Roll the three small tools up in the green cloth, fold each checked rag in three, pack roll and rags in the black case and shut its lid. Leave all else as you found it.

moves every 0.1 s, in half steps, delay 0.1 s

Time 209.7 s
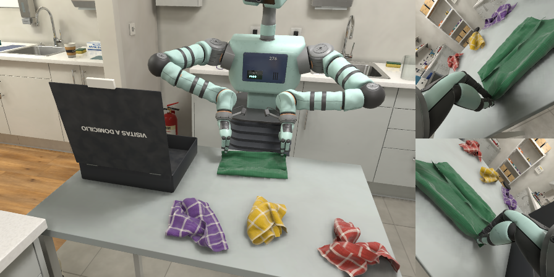C526 R516639520500600501491501400000t512535606i514545606m505538553e451566560 L570639515500600500508500600000t513468605i515457605m505462553e644584522

R501514510 L503514510
R502508508 L502510506
R502504504 L502504504
hold
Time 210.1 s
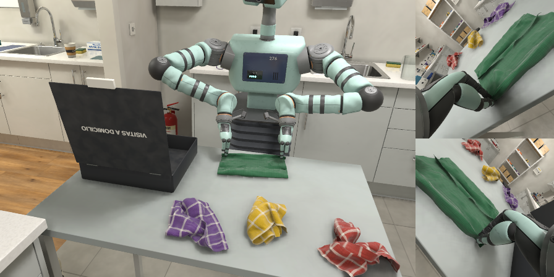C526 R516642521500600500491500400000t512535606i514545606m505538553e451569560 L570642516500600500508500600000t513468605i515457605m505462553e644586523

R500498502
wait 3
R500496502t502518493i503483493m500500501 Lt501484494i502515494
R500494502t501505497i501495497m500499504 Lt500494497i500503498m500501504
Rt501491499i500508499m500501506 L500496502t500506499i499490500m500500506
R502494502t500487499i498513499m500499508 L502494502t500511500i498483501m500501508
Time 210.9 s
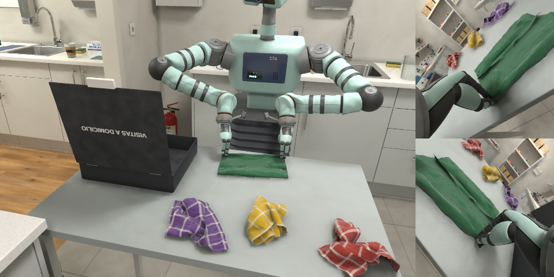C526 R516642521500600500491500400000t512534605i514545606m505537555e451569560 L570642517500600500508500600000t513468605i514457605m505463555e644586523

R502494502t500486499i498514500m500498504 L502494502t500512500i498484499m500500505
R502492502t500492500i499508501m500499503 L500492502t500507500i499492499m500500502
R500490502i500502500 L500488502i500499500m500500501
R500486502 L500486502m500500501
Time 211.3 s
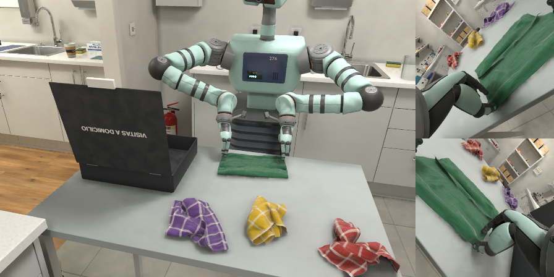C526 R516641521500600500491500400014t513521604i513559606m505536561e451568560 L570641517500600500508500600014t513479604i513442605m505463561e644585522

R500480502e500482498 L500480502
R500476502e500476498 L500474502
R502470502 L502470502
R502468502 L502470502
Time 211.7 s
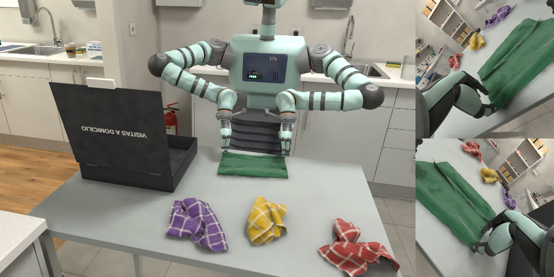C526 R516637521500600500491500400014t513520605i513558605m505536562e451563560 L570637517500600500508500600014t513480604i513442606m505463562e644582521

R500480502 L500480502
hold
hold
hold
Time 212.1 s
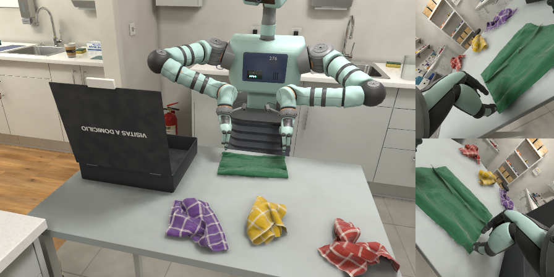C526 R516634521500600500491500400014t513520605i513558605m505536562e450562560 L570634517500600500508500600014t513480604i513442606m505463562e644580521

R500494498500498500500 L498496498498500500500
R498490496 L494494496
R494486494498496500500 L488490491498500500500
R490482491496494500500 L485488487496500500500
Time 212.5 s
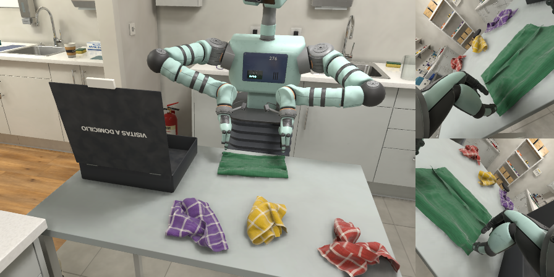C526 R515632520500600500493500400014t513520605i513558605m505536562e449561561 L569633515500600499508501600014t513480604i513442606m505463562e642580520

R489478489496494500500 L483488483496500500500
R489476487496492500500 L481488481496500500500
R487476485494492502500 L479488479494500502500
R487478485494490502500 L477492479494500502500
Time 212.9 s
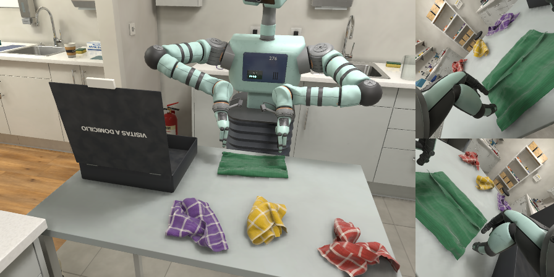C526 R512628517500600496499496400014t513520605i513558605m505536562e447558565 L564631510500600496508504600014t513480604i513442606m505463562e639579519

R485482485496486500500 L477496479494500502500
R483486485496484500500 L479502479492500502500
R483488485496482500500 L479506479492498502500
R483488485498482500500 L479506481492498500500
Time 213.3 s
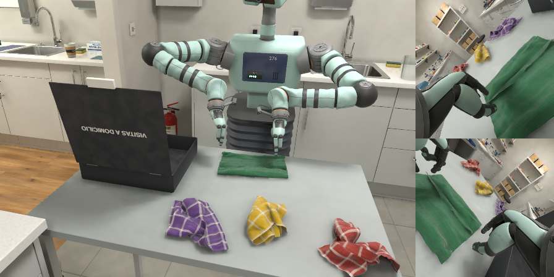C526 R509625513500600493511493401014t513520605i513558605m505536562e443556569 L559632505499600491507509599014t513480604i513442606m505463562e634581518

R485490487498484498500 L481506483494500500500
R489492489498486498500 L485504487496500502500
R492494492498490500500 L490502491496498502500
R496494496498494500500 L494502494
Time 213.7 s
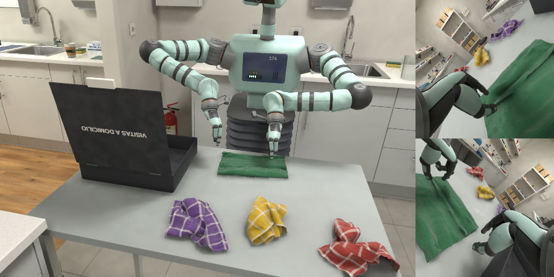C526 R506624510502600492521492403014t513520605i513558605m505536562e441554573 L555633501499599487506513599014t513480604i513442606m505463562e631583518

L498500498498500500500
hold
hold
L500498500496500502500
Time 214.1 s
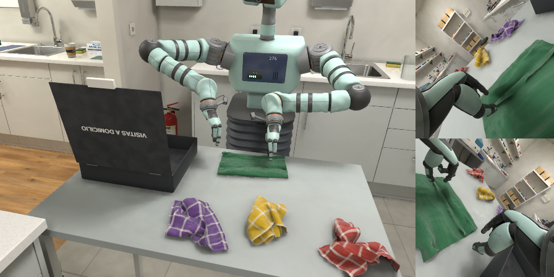C526 R505623509502600492522492403014t513520605i513558605m505536562e441554573 L555634500499599486506514599014t513480604i513442606m505463562e630583518

L500502500494500502500
L500506502492500502500
L498508502490502501500
L498510500486502501500
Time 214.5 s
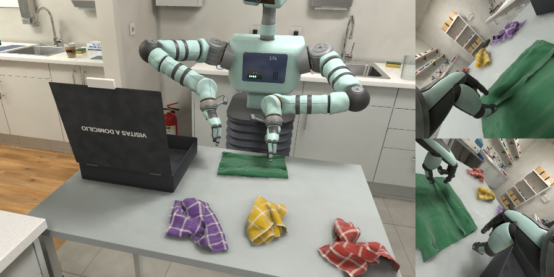C526 R505623509502600492522492403014t513520605i513558605m505536562e441554573 L554635500498598480507520598014t513480604i513442606m505463562e630585519

L500512498484500501500e492510504
L498514498484500501500
L498514500484502501500
L498514502488502501500
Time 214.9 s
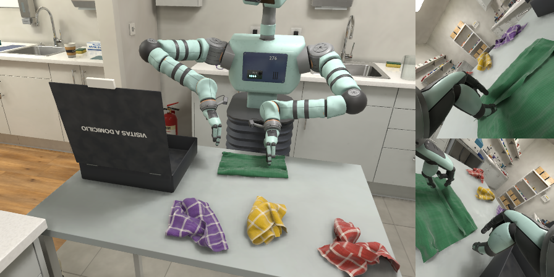C526 R505623509502600492522492403014t513520605i513558605m505536562e441554573 L554639499498595469507532595014t513480604i513442606m505463562e628588520

L500512500
L502510496498500500500
L500504492
L499500490
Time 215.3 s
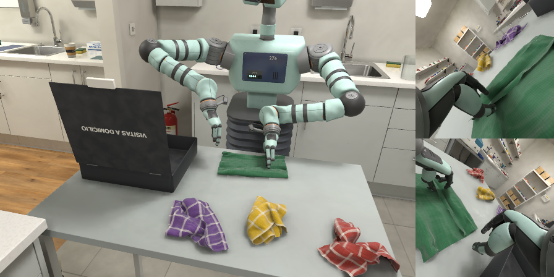C526 R506623509502600492522492403014t513520605i513558605m505536562e441554573 L553642498497594466508534594014t513480604i513442606m505463562e627590520

L499498490
L500496494
L502496496
hold
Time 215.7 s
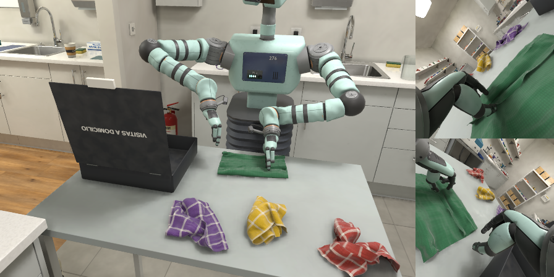C526 R505623509502600492522492403014t513520605i513558605m505536562e441554573 L553642495497594466508534594014t513480604i513442606m505463562e627589520

hold
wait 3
L502498504498500500500t500496500i500506499
L502498504494500502500
L502498506494500502500t500496500i500505500
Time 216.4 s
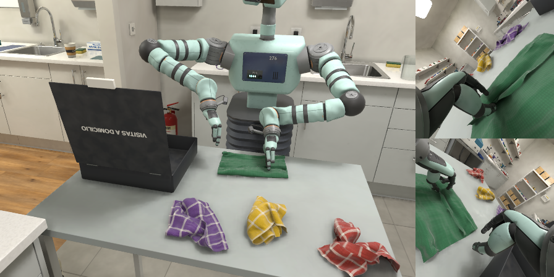C526 R505623509502600492522492403014t513520605i513558605m505536562e441554573 L553642496497593464508536593009t513477604i513447605m505463562e627590520

L502498506494500500500t500496500i500504500
L502498506494500500500i500504500
L502500506494500502500t500497500i501505500
Lt500496500i501504500
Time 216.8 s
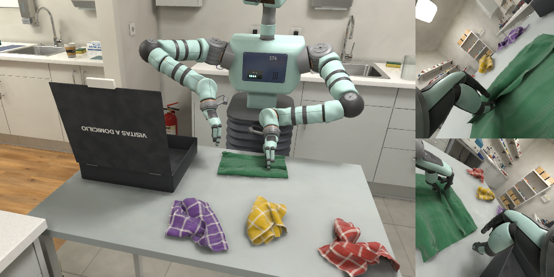C526 R505623509502600492522492403014t513520605i513558605m505536562e441554573 L553642496497592460508540591003t513473604i513451605m505463562e627592521

L502498506496500500500i501505500
L502498506494500500500t499496500i500505500
L502500504494500502500t499496500i500505499e496500500
Lt500496500i501505499
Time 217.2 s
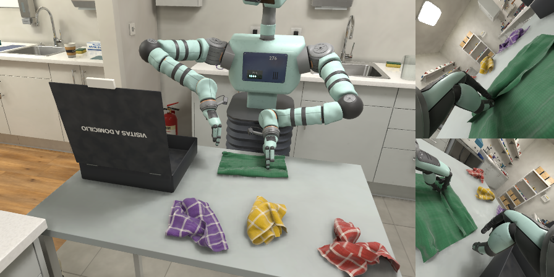C526 R505623509502600492522492403014t513520605i513558605m505536562e441554573 L553642497496590457507543590000t513469604i514456606m505463562e627593521

L502496502t500496500i501505499
Lt500495500
L502498502t500494500
Lt500493499
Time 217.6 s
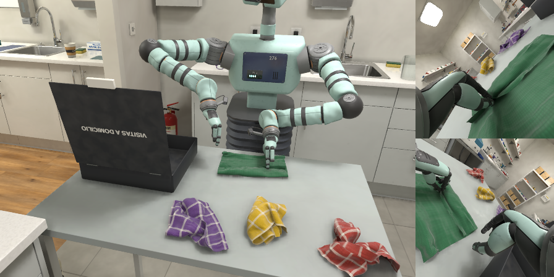C526 R505623509502600492522492403014t513520605i513558605m505536562e441554573 L553642497496590456507544590000t512468606i514457606m505463562e627592521

Lt501493498i501505498
Lt501488496i501511496m500500498
Lt502484493i503516493m500500497
hold
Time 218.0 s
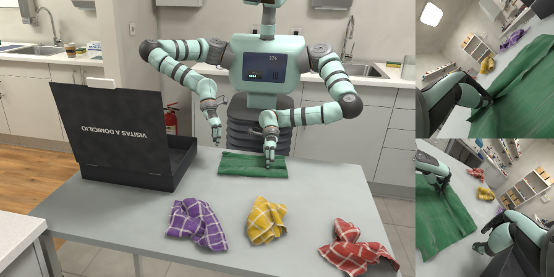C526 R505623509502600492522492403014t513520605i513558605m505536562e441554573 L553642497496590456507544590000t511466605i514457605m505463560e627592521

Lt503484494m500500497
hold
L502496502m500500497
L502494502502500500500
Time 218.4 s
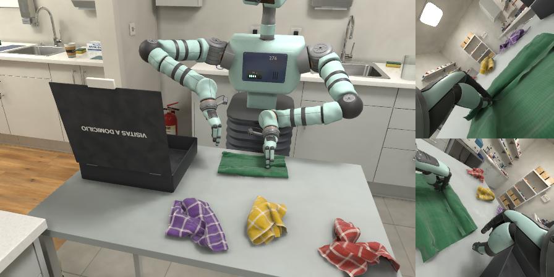C526 R505623509502600492522492403014t513520605i513558605m505536562e441554573 L553642497496590457507544590000t510466605i514458605m505463557e627592521

L502490500504502502500m500500497
L502486498506502504500
L502484498508502504500m500500498
L502482496512504507500m500499498
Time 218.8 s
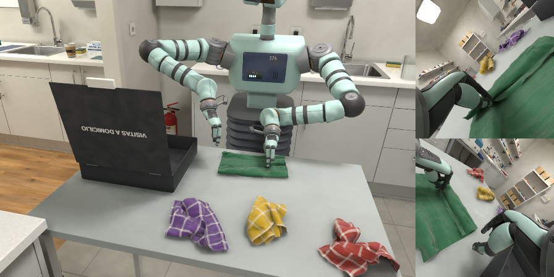C526 R505623509502600492522492403014t513520605i513558605m505536562e441554573 L553640497493592461508540591000t509466605i514458605m505463554e629590521

L502480494514504507500
L502478492514502507500
L502480492514502507500
L502482494512502507500
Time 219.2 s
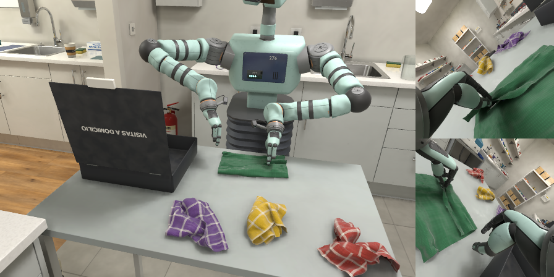C526 R506623509502600492522492403014t513520605i513558605m505536562e441554573 L553637495488595471508530595000t509465605i514458605m505462553e632584519

L502484494510502505500e510476495
L502488496508502504500e506480494
L500490498
L500492500502500502500
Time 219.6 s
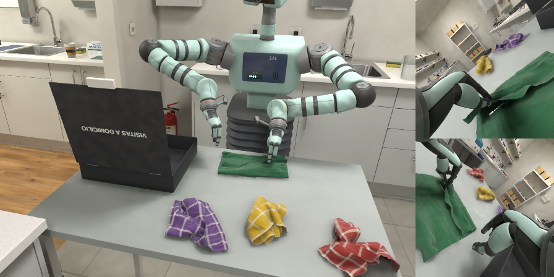C526 R506624509502600492522492403014t513520605i513558605m505536562e441554573 L553634494484596477508525597000t508465605i514458605m505462553e634581518

L502496502502500500500
hold
hold
hold
hold
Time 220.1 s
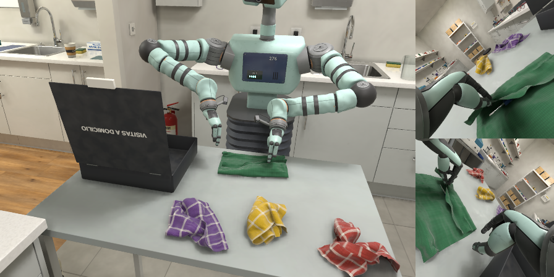C526 R506623509502600492522492403014t513520605i513558605m505536562e441554573 L553634494484596477508524597000t508465605i514458605m505462553e634580518

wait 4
Rt500499500i500502501
Rt500492501i499510502
Rt500481501i500521501
Rt500474499i500526498
Rt500477498i501520497
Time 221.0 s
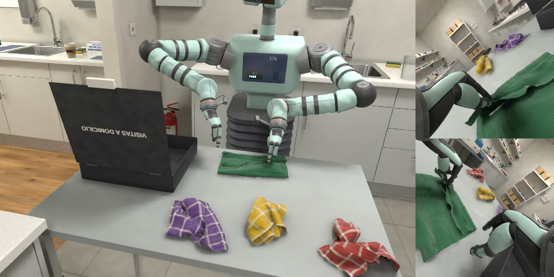C526 R506623509502600492522492403041t513504606i512579607m505536562e441554573 L553634494484596477508524597000t508465605i514458605m505462553e634580518

hold
hold
hold
Rt500501500i500499500 L502496500
R504498500t500509500i499494502 L500494498502500502500
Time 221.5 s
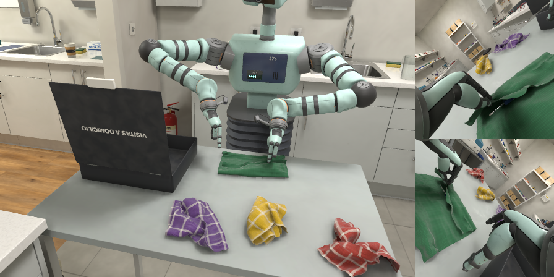C526 R506623509502600492522492403060t513490603i513589604m505536562e441554573 L553634494484596477508524597000t508465605i514458605m505462553e634580518

R508498498t500512496i499490497 L500492496504500504500
R512498499502502500500t500514489i500486490 L500492492508502506500
R514500497502504498500t500512488i500488487 L499490488512502509500
R518500495500504498500t501511491i501491490 L499486484513502513500
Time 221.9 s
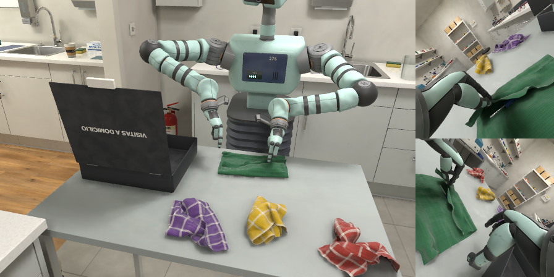C526 R507624509502600493521492403037t513505597i513573599m505536562e442555571 L553633492481596482508520598000t508465605i514458605m505462553e636578518

R522500493502504498500t501511495i501490495 L499486480515502513500
R524502493502504496500t501509498i501490498 L497488480515502513500
R524502493502504496500i500494499 L497488480515502515500
R524504493502504498500t500502500i501495500e517504477 L497490480515502515500
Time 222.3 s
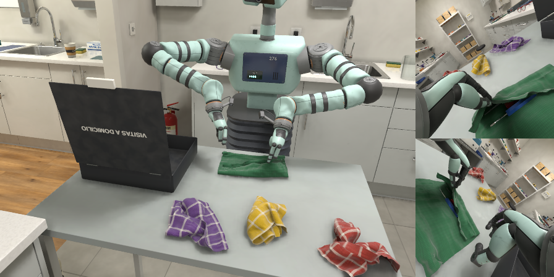C526 R512625507504600494518493402019t514518590i514561591m505536562e445556566 L552631488471595494508509599000t508465605i514458605m505462553e640576519

R526504494502506496500t500499500e522504475 L499492480515500513500
R526506494502506496500t499500500i500497500 L499496480515500511500
R528506494502506496500t500503500 L497498480515500511500
R528506494502506496500t500501500 L497500478513500513500
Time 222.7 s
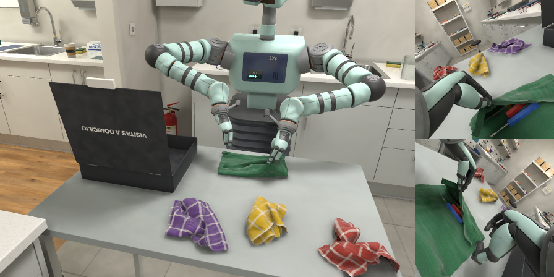C526 R518626505507600496514495401016t514519591i514557591m505536562e450558561 L551630483462592505508498600000t508465605i514458605m505462553e641575519

R527506492502506496500t501503499i501496499 L497500478513500513500
R527506492502504494500t500501500i500500501 L499500482515500511500
R528504494502504496500t500502499i500498499 L499502482513498511500
R528504496502506496500t500501500i499502500 L499504484512498509500
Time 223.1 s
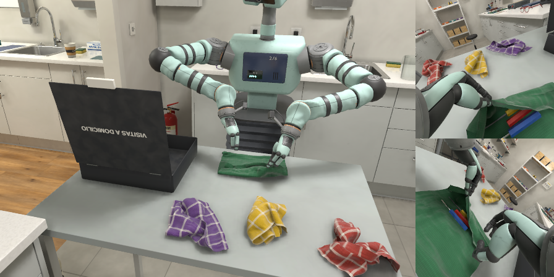C526 R524628503510599498509497400012t514521590i515555591m505536562e454560557 L550631479454587516508487599000t508465605i514458605m505462553e642575519

R526504494502504496500i500501500 L499504486512498509500e488498495
R528504494500504496500 L499506486512498509500
R529504492500504496500 L499508486510498507500
R527506492502504494500 L499508488510498507500
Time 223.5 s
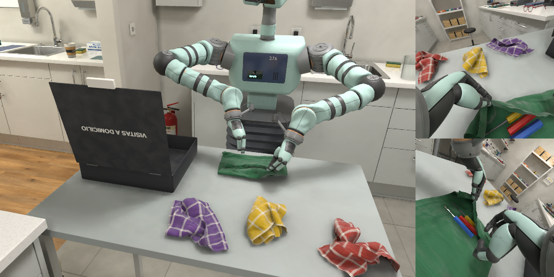C526 R530630501513599499506498400011t514522590i514556591m505536562e459563553 L549633475448582523508478597000t508465605i514458605m505462553e640575519

R526506494502504496500 L501508488512498507500
R522504495502504496500 L501508488510498507500
R518502497 L498504492506498506500
R514502499500502498500 L498502496506498504500
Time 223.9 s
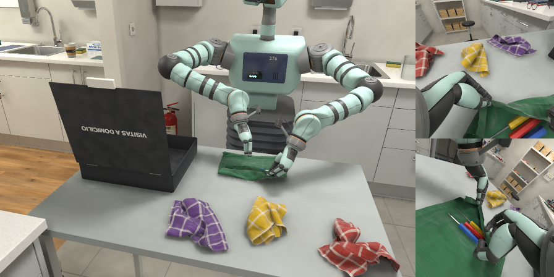C526 R536632499516599501503500400011t514522590i514556591m505536562e463565550 L549635472443577528508471595000t508465605i514458605m505462553e639577519

R510500499 L500500496
hold
L500498502500500500500
hold
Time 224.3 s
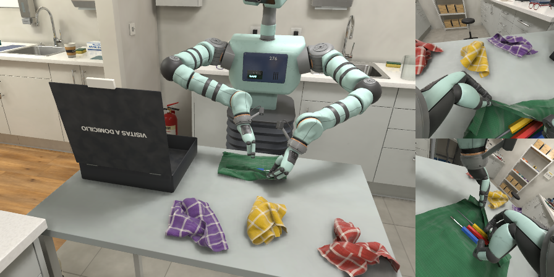C526 R538632498517599501502500400011t514522590i515556591m505536562e464566550 L549636471442576529508469595000t508465605i514458605m505462553e638578519

hold
hold
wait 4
R502500502500502500500
R504502500500502502500e512498493
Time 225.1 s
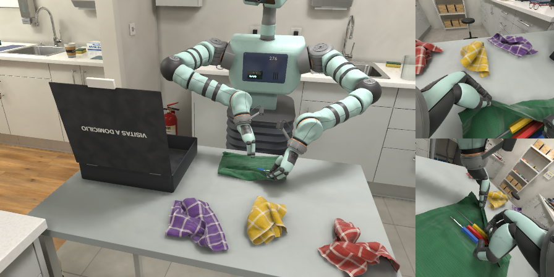C526 R538632498517599501502500400011t514522590i514556591m505536562e464566550 L549636471442576529508469595000t508465605i514458605m505462553e638578519

R506506498500502504500
R510508499500504506500
R512512497500504508500
R512514497500504508500
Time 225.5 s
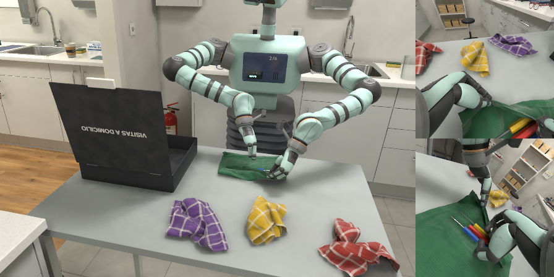C526 R539635498513599500499500400011t514522590i514556591m505536562e469567547 L549636471442576529508469595000t508465605i514458605m505462553e638578519

R514514497500506508500
R514516497500506508500
R510516497500504508500
R508516498500504506500
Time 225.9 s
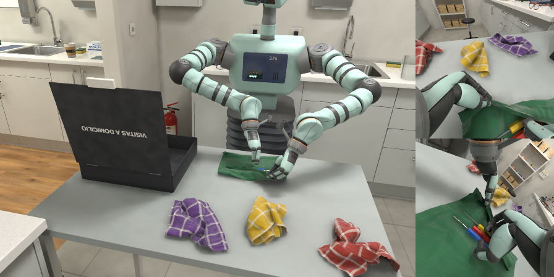C526 R542639496507600500495500400011t514522590i515556591m505536562e475569545 L549636471442576529508469595000t508465605i514458605m505462553e638578519

R504516500
R502514502
R500508502
R500506502
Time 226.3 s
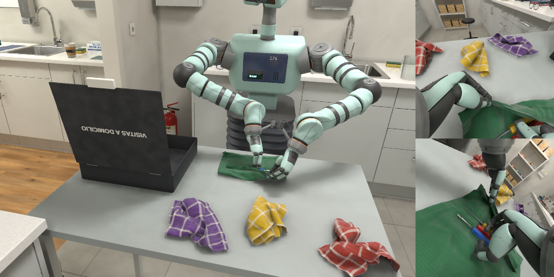C526 R543643496505600500494500400011t514522590i515556591m505536562e477571544 L549636471442576529508469595000t508465605i514458605m505462553e638578519

R500504506
R499502510
R499502510
R499502510
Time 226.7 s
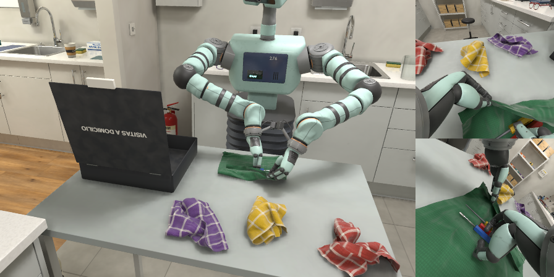C526 R543644497505600500494500400011t514522590i515556591m505536562e476573544 L549636471442576529508469595000t508465605i514458605m505462553e638578519

R499504510
R499504510
R501506510i499501501
R501504510
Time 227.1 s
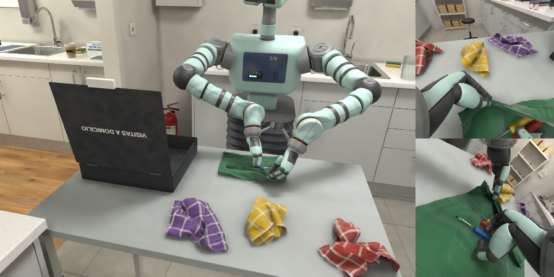C526 R543645498505600499494500400012t514522590i514556591m505536562e476573545 L549636471442576529508469595000t508465605i514458605m505462553e638578519

R499506512
R499506512i500500501
R499506512
R500504508
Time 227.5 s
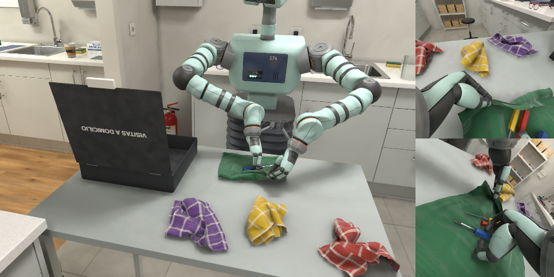C526 R543646501505600499494500400012t514522590i514557592m505536562e476574545 L549636471442576529508469595000t508465605i514458605m505462553e638578519

R500498506
Ri500499499
hold
hold
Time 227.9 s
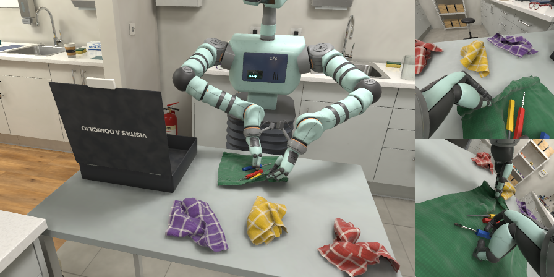C526 R543646501505600500494500400012t514522590i514557592m505536562e476574545 L549636471442576529508469595000t508465605i514458605m505462553e638578519

hold
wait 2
R500496502
Rt500502500i500498500
Rt501504500i501495500
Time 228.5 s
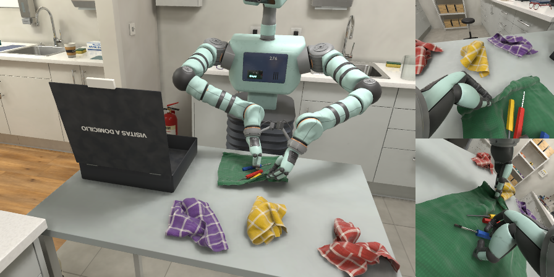C526 R543646501505600500494500400011t514523590i514556591m505536562e476574545 L549636471442576529508469595000t508465605i514458605m505462553e638578519

R500496500
Rt500503500i500495500
R498496500t500502500i500495500
Rt500502500
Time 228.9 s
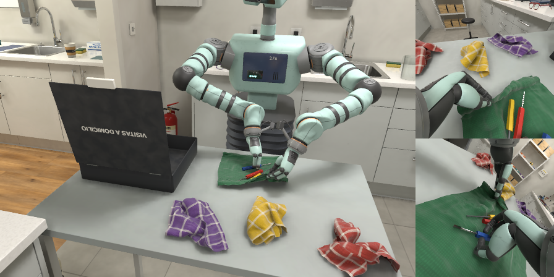C526 R543646501505600500494500400004t515526590i515550592m505536562e476574545 L549636471442576529508469595000t508465605i514458605m505462553e638578519

R500498500t500498500i500500499
R500498500t500501499i500498499m500500499e504494496
Ri500498499m500500497
Rt500503499i500497499
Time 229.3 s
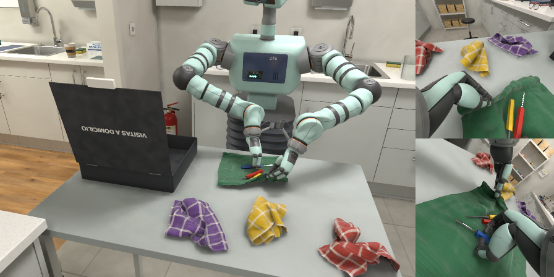C526 R543646500505600500494500400004t515527590i515549591m505536561e476573544 L549636471442576529508469595000t508465605i514458605m505462553e638578519

Rt500503499i500496499m500500497
Rm500500497
Ri501496499
Rt501504499m500500497
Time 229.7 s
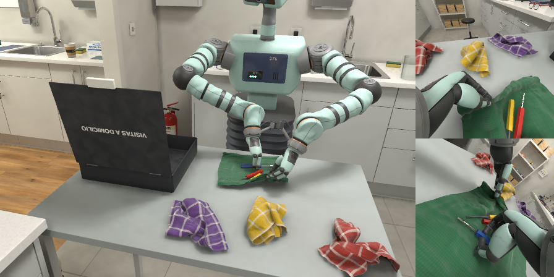C526 R543646500505600500494500400003t515527590i515548592m505536557e476573544 L549636471442576529508469595000t508465605i514458605m505462553e638578519

Ri501496498
R500494504t500504499m500501498
R500486506
R500480506
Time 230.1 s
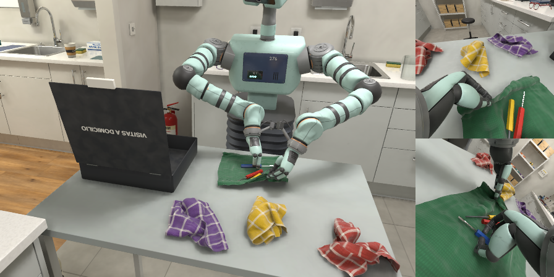C526 R543645501505600500494500400003t515527590i516548592m505537554e476572544 L549636471442576529508469595000t508465605i514458605m505462553e638578519

R502480506
R502480506
R502480506
R502482508
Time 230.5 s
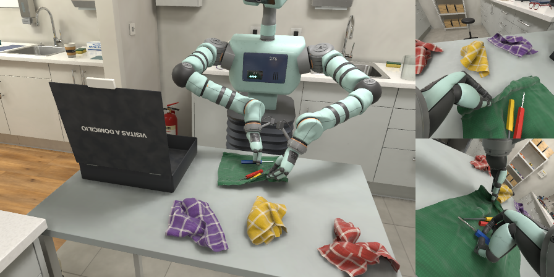C526 R544641502505600500494500400003t515527590i516548592m505537554e475570544 L549636471442576529508469595000t508465605i514458605m505462553e638578519

R500480506
R500484504
R500492504
hold
